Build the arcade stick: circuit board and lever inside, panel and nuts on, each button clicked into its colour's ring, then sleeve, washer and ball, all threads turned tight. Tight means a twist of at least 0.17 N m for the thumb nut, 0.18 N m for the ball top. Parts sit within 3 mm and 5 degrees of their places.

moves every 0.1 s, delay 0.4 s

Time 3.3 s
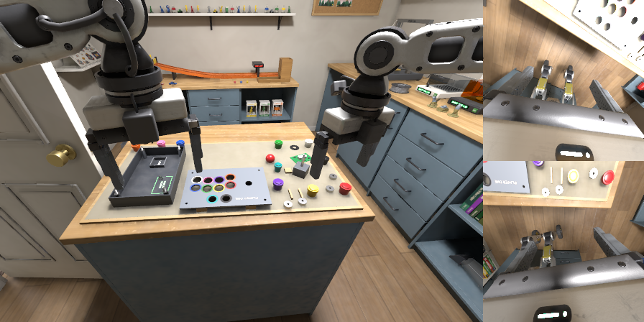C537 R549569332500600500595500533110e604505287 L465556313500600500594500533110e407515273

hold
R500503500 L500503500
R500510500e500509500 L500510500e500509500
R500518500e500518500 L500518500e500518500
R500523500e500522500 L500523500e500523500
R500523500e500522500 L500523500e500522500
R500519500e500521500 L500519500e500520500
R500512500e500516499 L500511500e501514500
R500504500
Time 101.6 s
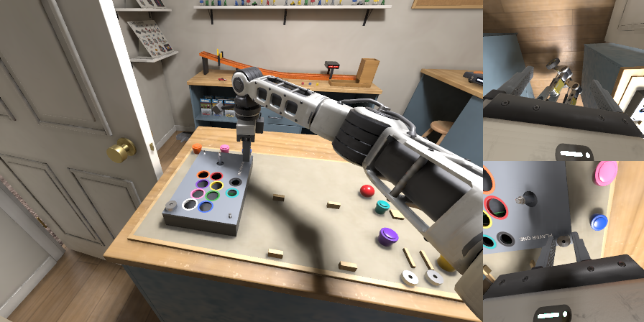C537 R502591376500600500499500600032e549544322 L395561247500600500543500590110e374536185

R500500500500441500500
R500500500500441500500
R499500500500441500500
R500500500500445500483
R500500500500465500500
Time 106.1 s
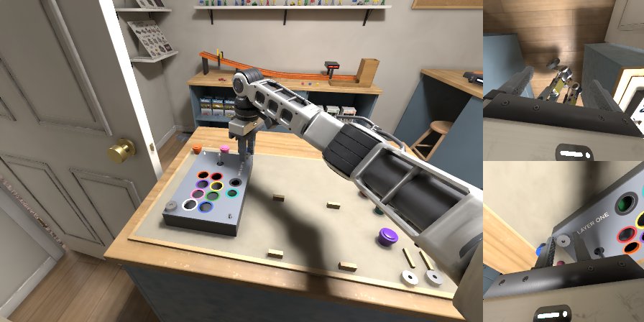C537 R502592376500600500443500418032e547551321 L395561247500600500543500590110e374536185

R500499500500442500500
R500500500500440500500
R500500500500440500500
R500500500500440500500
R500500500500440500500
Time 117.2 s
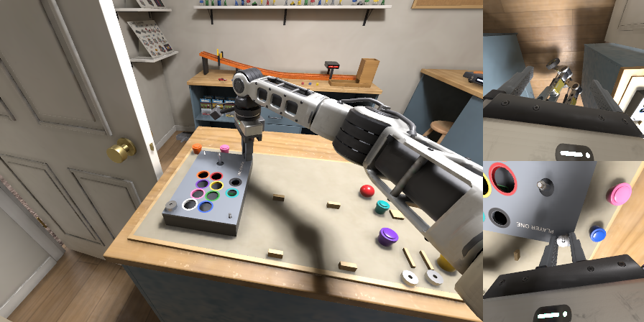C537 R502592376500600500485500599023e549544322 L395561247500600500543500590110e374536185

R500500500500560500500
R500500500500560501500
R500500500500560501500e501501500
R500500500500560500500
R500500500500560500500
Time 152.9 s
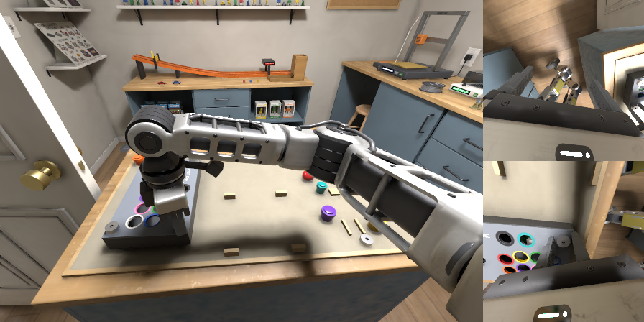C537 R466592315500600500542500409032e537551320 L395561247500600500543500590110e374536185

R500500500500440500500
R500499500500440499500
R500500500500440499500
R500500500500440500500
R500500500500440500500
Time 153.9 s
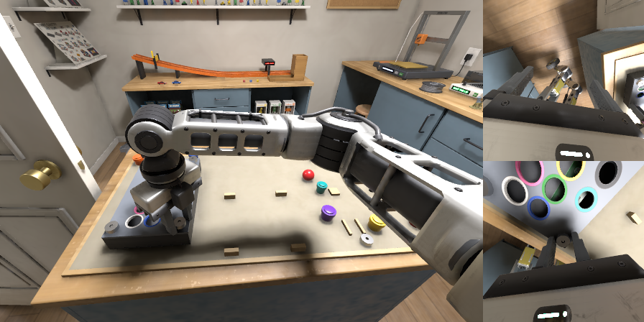C537 R466592315500600500549500587032e537545321 L395561247500600500543500590110e374536185

R500500500500440499500
R500500500500440500500e499496500
R500500500500440500500
R500500500500440500500
R500500500500440500500
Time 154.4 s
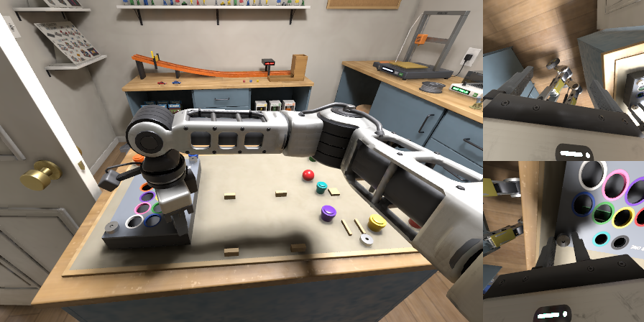C537 R466592315500600500443500582032e538543321 L395561247500600500543500590110e374536185

R500500500500440500500
R500500500500440500500e502494501
R500500500500440500500
R500499500500440500500
R500499500500440500500
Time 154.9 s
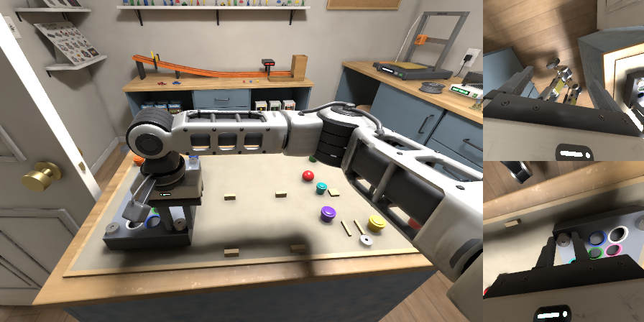C537 R466593315500600500401500484032e538543321 L395562247500600500543500590110e375536185

R500500500500444500484
R500501500500465500500
hold
R500500500500498500500
R500500500500504500500
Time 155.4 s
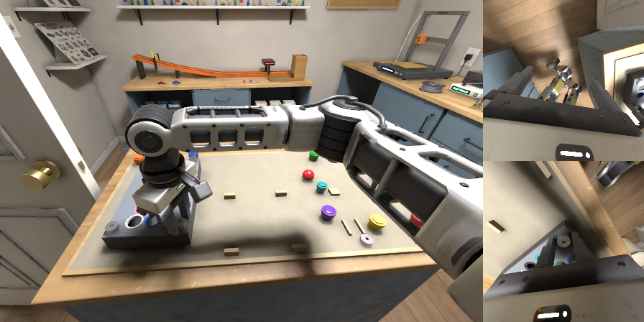C537 R466592315500600500471500404032e538540322 L395561247500600500543500590110e374536185

R500501500500525500493
R500501500500547500500e500499500
R500501500500558500500
R500501500500560500500
R500501500500560500500
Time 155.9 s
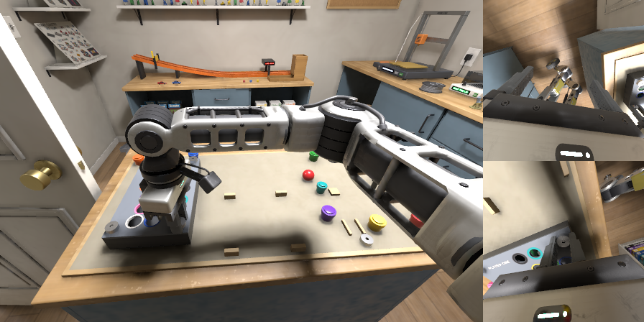C537 R466592315500600500485500401022e538540322 L395561247500600500543500590110e374536185

R500501500500560500500e500501500
R500501500500560500500
R500501500500560500500
R500501500500560500500
R500501500500560500500e502502500
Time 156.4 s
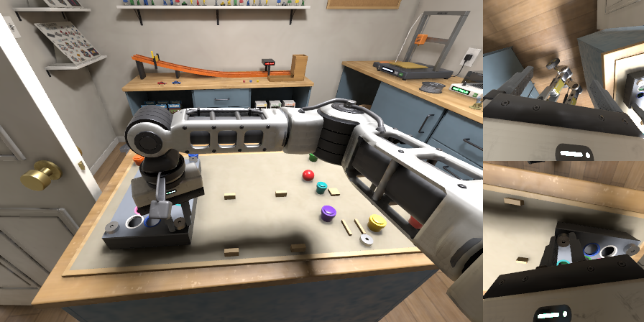C537 R466592315500600500406500466022e538542322 L395561247500600500543500590110e374536185

R500501500500560500500
R500501500500560500500
R500501500500560500500
R501501500501561500500e501502500
R501501500501561500500
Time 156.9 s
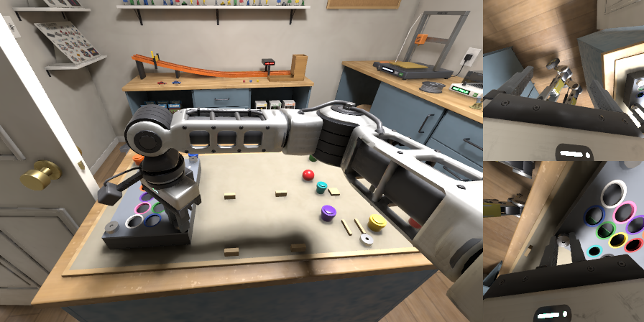C537 R466592315500600500429500570022e537542322 L395561247500600500543500590110e374536185

R501500500500560500500
R500500500500560500500
R500500500500560500504e501501500
R500500500500560500500
R500501500500560500500
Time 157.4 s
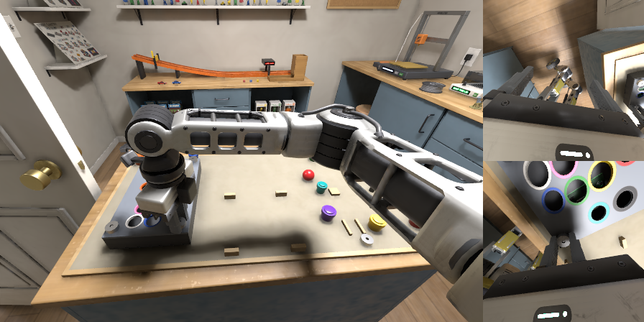C537 R466592315500600500533500594022e538544321 L395561247500600500543500590110e374536185

R500500500500560500500
R500500500500560500500
R500500500500560500500
R500500500500560500500e499504499
R500500500501560500500
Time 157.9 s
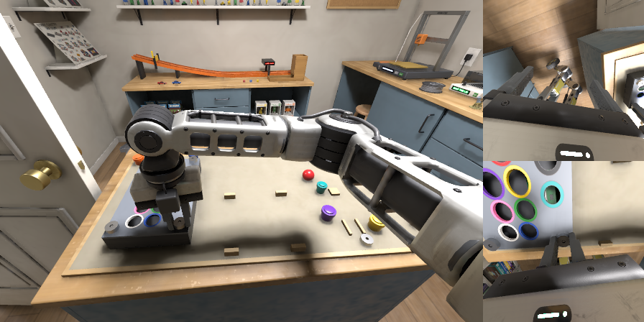C537 R466592315500600500599500511022e537546321 L395561247500600500543500590110e374536185

R500500500501556500500
R500500500500535500500
R500500500500513500500
hold
hold
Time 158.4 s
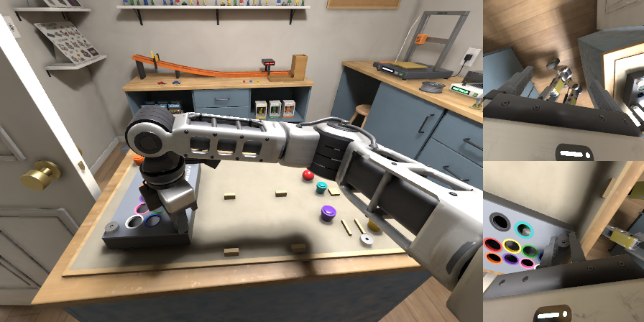C537 R466592315500600500554500416022e537549320 L395561247500600500543500590110e374536185

R500500500500500500510
hold
hold
hold
R500500500500495500500
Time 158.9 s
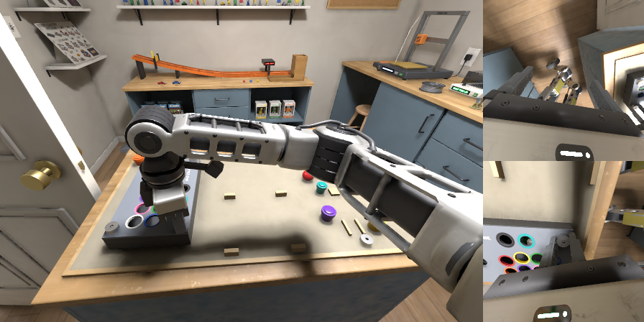C537 R466592315500600500535500406022e537551320 L395561247500600500543500590110e374536185

R500500500500475500500e501496501
R500500500500453500500
R500500500500442500500
R500500500500440500500e503491502
R500500500500440500500
R500500500500440500500
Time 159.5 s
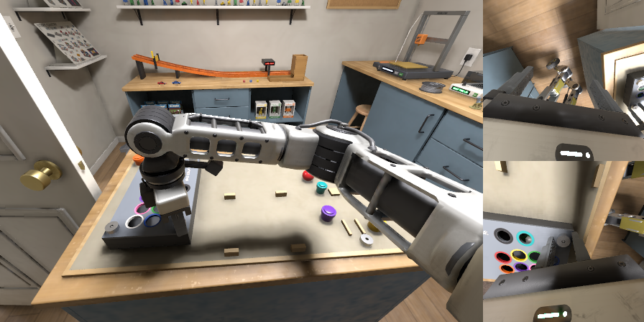C537 R466592315500600500542500409032e537550320 L395561247500600500543500590110e374536185

R500500500500440500500
R500500500500440500500
R500500500500440500500
R500500500500440500500
R500500500500440499500e501492501
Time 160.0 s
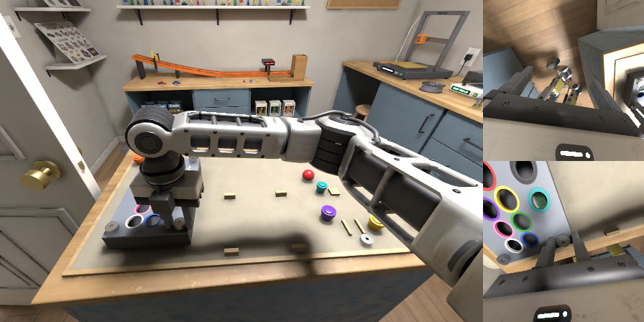C537 R466592315500600500600500493032e537546321 L395561247500600500543500590110e374536185

R500500500500440499500
R500500500500440500500
R500501500500440500500
R500500500500440500500
R500499500500440500500
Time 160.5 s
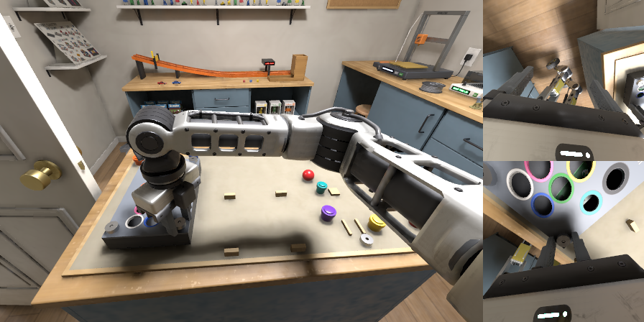C537 R466592315500600500539500592032e538544321 L395561247500600500543500590110e374536185

R500500500500440500500e501494501
R500500500500440500500
R500500500500440500500
R500499500500444500483
R500500500500465500500
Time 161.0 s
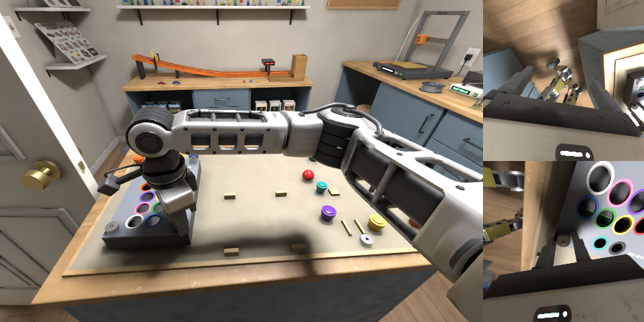C537 R466592315500600500434500575032e538543321 L395561247500600500543500590110e374536185

hold
R500500500500498500500
R500500500500504500500
R500500500500524500500
R500500500500546500500e501498500
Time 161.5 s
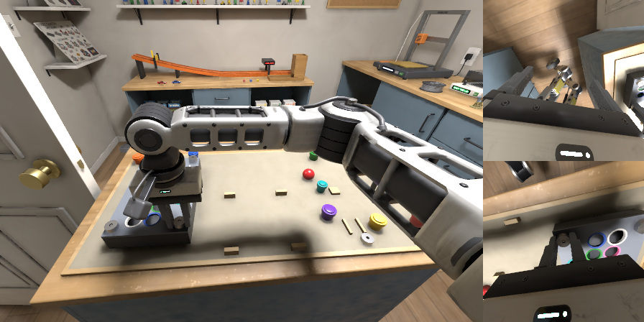C537 R466591315500600500401500488024e538541322 L395560247500600500543500590110e374535185

R500500500500556500500
R500500500500558500500
R500500500500558500500
R500500500500558500500
R500500500500558500500
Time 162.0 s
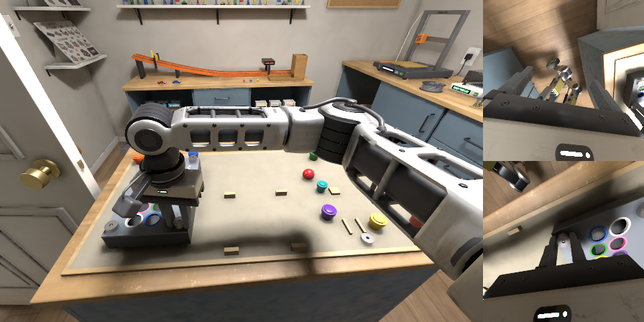C537 R466591315500600500402500521024e538541322 L395560247500600500543500590110e374536185

R500500500500558500500e501501500
R500500500500558500500
R500500500500558500500
R500500500500558500500
R500500500500554500500
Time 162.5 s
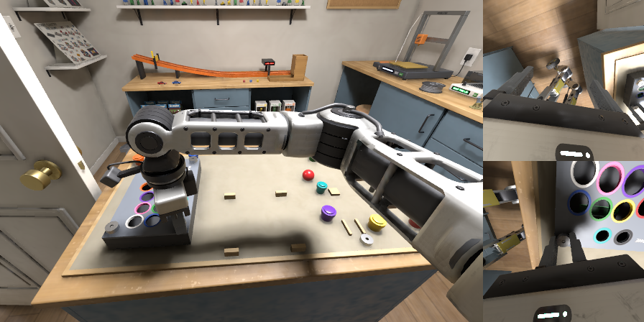C537 R466592315500600500473500596024e538544321 L395561247500600500543500590110e374536185

R500500500500534500500e500500500
R500500500500513500500
hold
hold
R500500500500522500500
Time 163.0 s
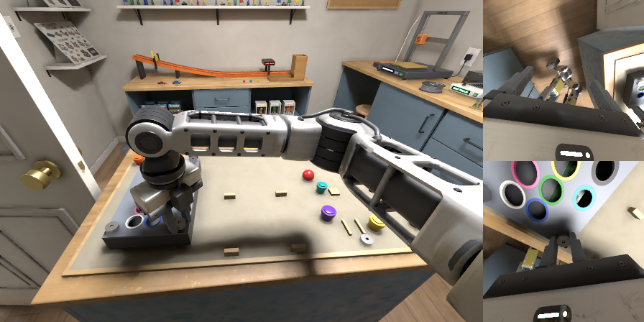C537 R466592315500600500570500571024e537546321 L395561247500600500543500590110e374536185

R500500500500540500500
R500500500500530500500
hold
R500500500500503500500
hold
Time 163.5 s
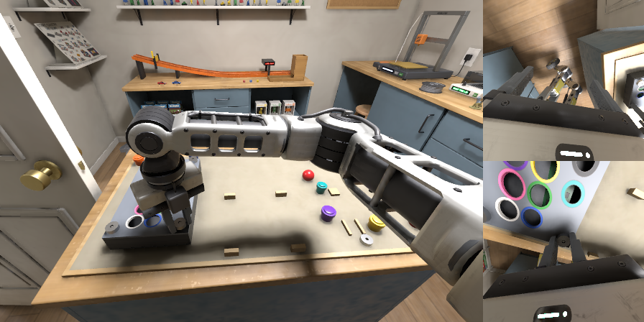C537 R466592315500600500585500552024e537546321 L395561247500600500543500590110e374536185

R500500500500505500500
R500500500500523500500
R500500500500539500500e500501500
R500500500500530500500
hold
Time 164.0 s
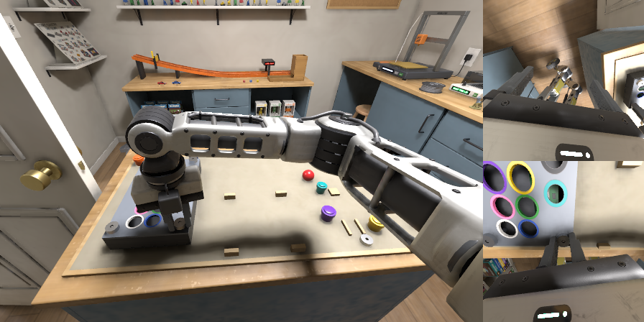C537 R466592315500600500596500529022e537547321 L395561247500600500543500590110e374536185

R500500500500503500500
hold
R500500500500501500510
R500500500500501500509
hold
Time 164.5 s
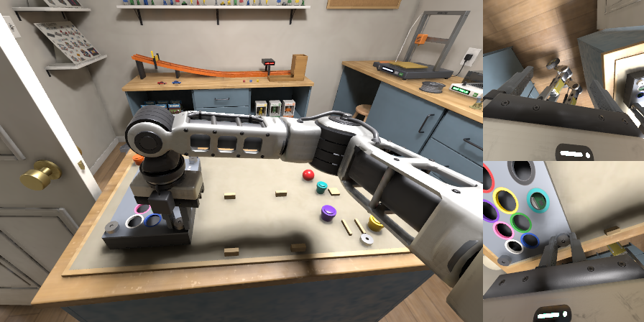C537 R466592315500600500600500491024e537547321 L395561247500600500543500590110e374536185

hold
hold
hold
R502490500
R506479501500500500505
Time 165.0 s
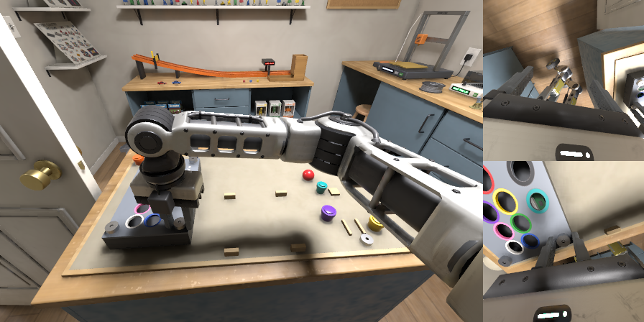C537 R466592315500600500599500489033e537547321 L395561247500600500543500590110e374536185

R522478501500499500500
R539483501500497500500e538482505
R550491502500497500500e552484503
R554497502500497500500e555494498
R555500502500497500500e556500493
R554500502500497500500
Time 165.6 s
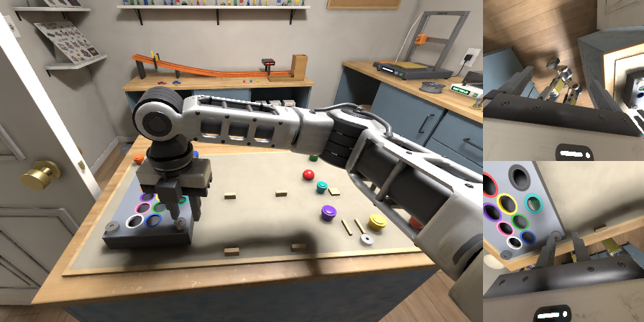C537 R470585315500600500600500490033e541544322 L395561247500600500543500590110e375536185

R554500502499497499500
R554501502499497499500
R554501502500497499500
R554500502500497500500
R554500501500497500500
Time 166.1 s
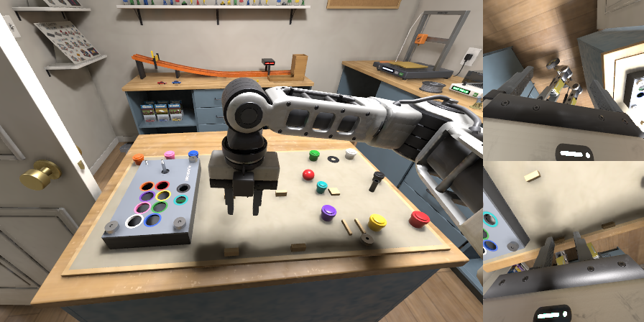C537 R499583316499600501600501496038e570540319 L395561247500600500543500590110e374536185

R554500501500497499500
R555500502500496499500
R554500500
R554500495499497500500
R551502491499497499500
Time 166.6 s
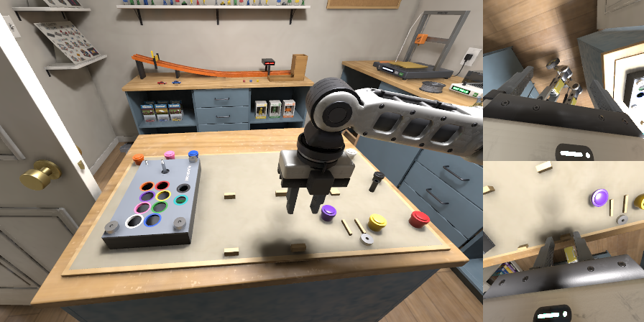C537 R531583317499600501600501502038e599540304 L395561247500600500543500590110e374536185

R542514489500497499500
R531525490
R518525494
R506519498
R500510500
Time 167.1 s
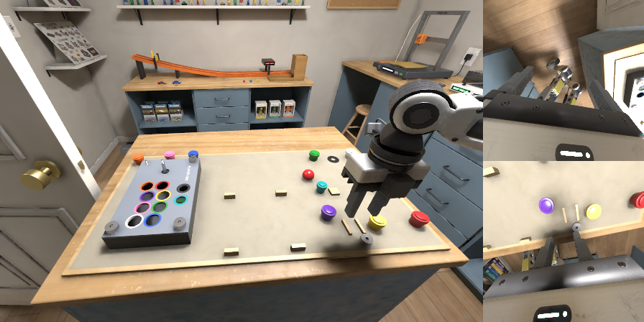C537 R560584315500600500600500508038e618535277 L395561247500600500543500590110e374536185

hold
R500500501
hold
hold
hold
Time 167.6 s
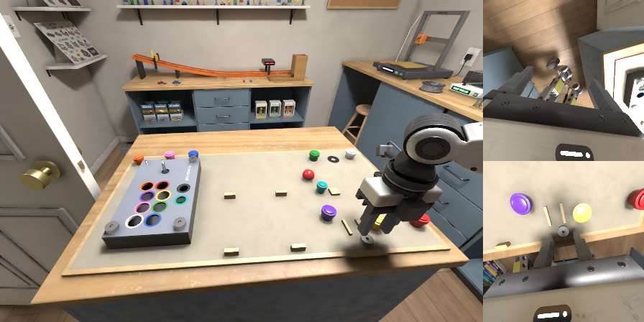C537 R566594312500600500600500509038e621533266 L395561247500600500543500590110e374536185

R500507500
R500514501
R500518501
R499518501
R500515500
R500510500
hold
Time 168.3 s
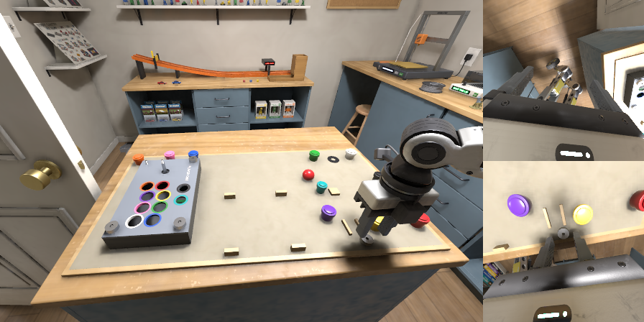C537 R566596313500600500600500509038e621533267 L395561247500600500543500590110e374536185

R500501500
R500500500500500500478
hold
hold
hold
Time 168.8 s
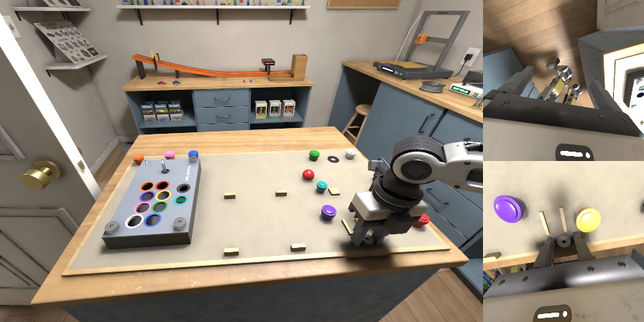C537 R566603313500600500600500509038e621533269 L395561247500600500543500590110e374536185

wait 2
R500491500500500500490
R500481500
R500468500
R500458500
R500456500
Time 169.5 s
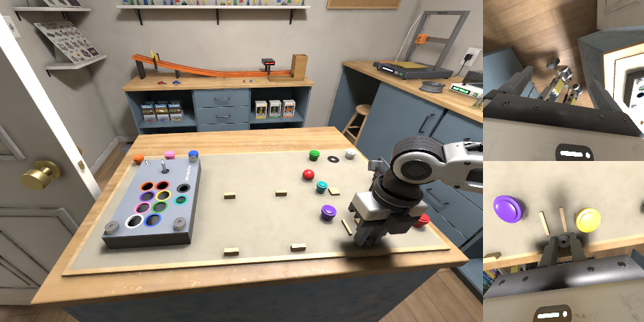C537 R566603313500600500600500509024e621533269 L395561247500600500543500590110e374536185

R500461500
R500471500
R500482500
R500492500
hold
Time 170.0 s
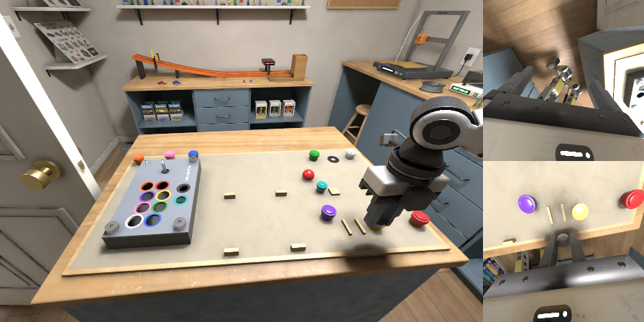C537 R566586313500600500600500509024e621532267 L395561247500600500543500590110e374536185

R500500501
hold
hold
B500500505
B500500514
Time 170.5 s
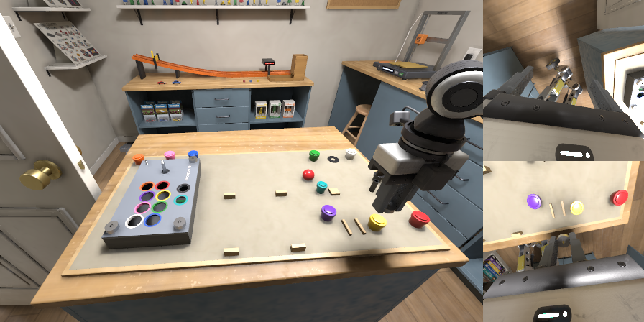C537 R566577313500600500600500509024e621532268 L395561247500600500543500590110e374536185

B500500525
B500500535
L500500499 B500500543
R499500500500499500500 B500500551
B500500559
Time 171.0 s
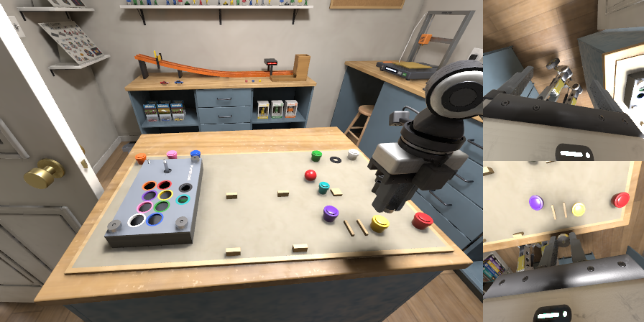C537 R566577313500600500600500509024e620532269 L395560247500600500543500590110e375536184

B500500566
L499500499 B500500571
B500500575
B500500578
B500500580
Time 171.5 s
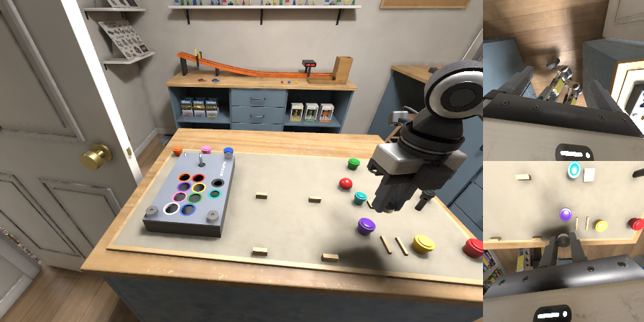C537 R566577313500600500599500510024e621532268 L395560247500600500543500590110e374536185

B500500580
B500500578
B500500576
B500500573
B500500568
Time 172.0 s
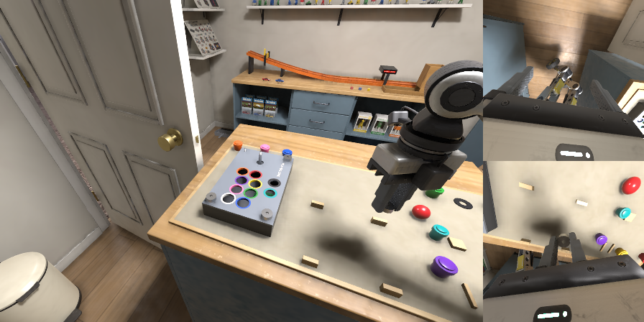C537 R566577313500600500600500510024e621533268 L395560247500600500543500590110e375536184

B500500561
B500500554
B500500547
L501500501 B500500538
B500500528
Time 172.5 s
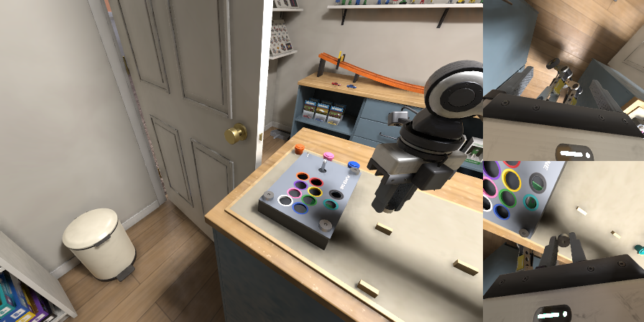C537 R566577313500600500600500510024e621533268 L395561247500600500543500590110e375536184

R501500500 B500500518
B500500508
L500500501
hold
hold
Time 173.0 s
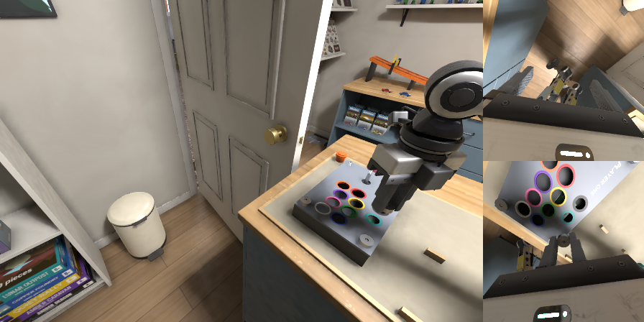C537 R566577313500600500600500510024e621533268 L395561247500600500543500590110e374536185

hold
R502500506500490500500
R503500513500478500500
R505500520500465500500
R507500525500455500500
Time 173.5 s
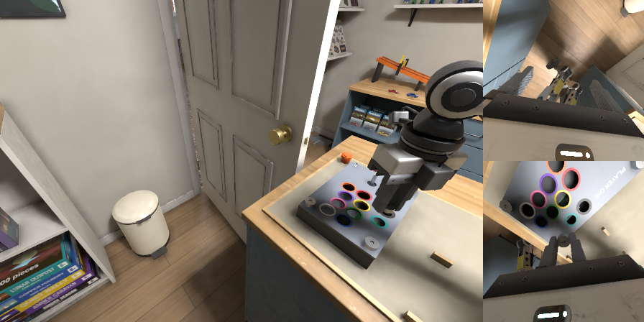C537 R566577313500600500599500510024e621532268 L395561247500600500543500590110e374536185

R508500528500450500500
R508500528501449500500
R507500528501449500500
R508500528501449499500
R508500528500449499500
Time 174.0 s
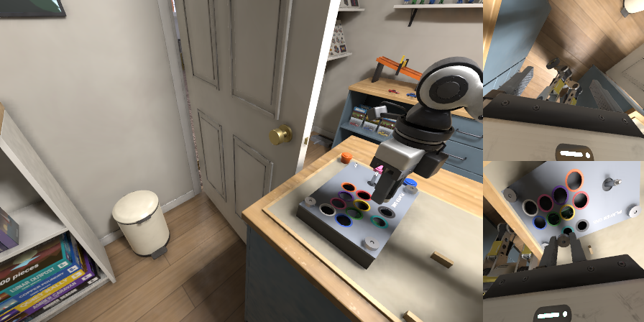C537 R568577321500600500583501555024e620533272 L395561247500600500543500590110e374536185

R508500528500450500500
R507500528500450500500
R508500528501449500500
R508499528501449500500e491501517
R508499528501449500500e489500517
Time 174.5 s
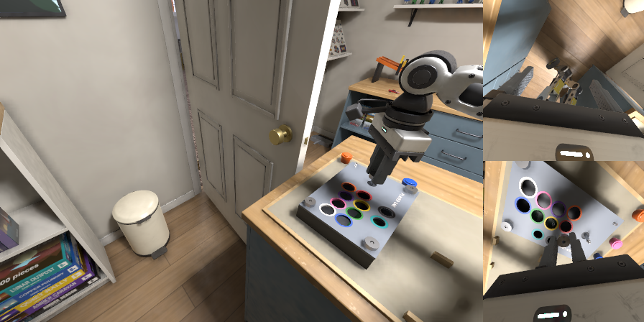C537 R572577336500600500503500600024e616536281 L395561247500600500543500590110e374536185

R507500529501449499500e488500518
R507501528500449499500e486502518
R508501527500451500500
R507504524500455500500
R504510516501470500500
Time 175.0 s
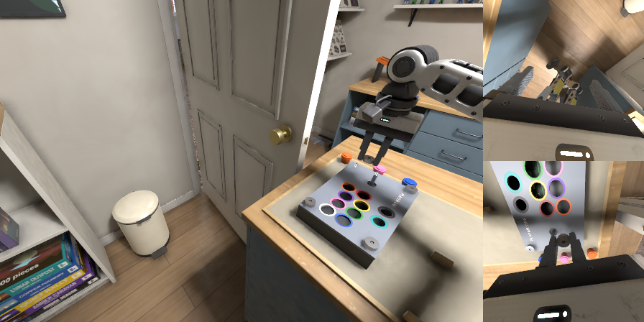C537 R577577352500600500421500561024e611538290 L395561247500600500543500590110e374536185

R502514507501486500500
R501510501
R500503500500499500500
hold
hold
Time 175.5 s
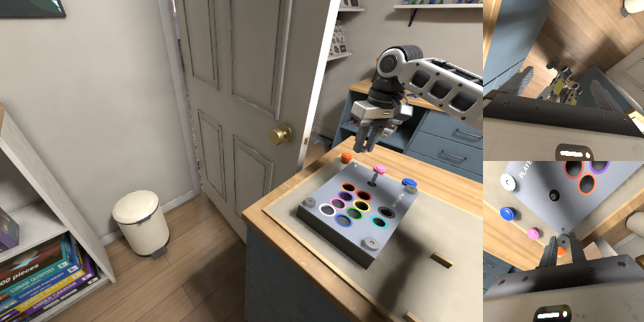C537 R580579365500600500401500485024e604539298 L395561247500600500543500590110e374536185

R500500500
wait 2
R501508500
R501515499
R501517499
R500515500
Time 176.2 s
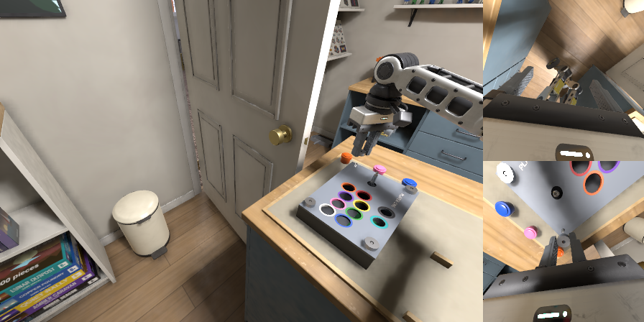C537 R580582365500600500402500481024e604540298 L395561247500600500543500590110e374536185

R500513500
R501510500
hold
R500501500
hold
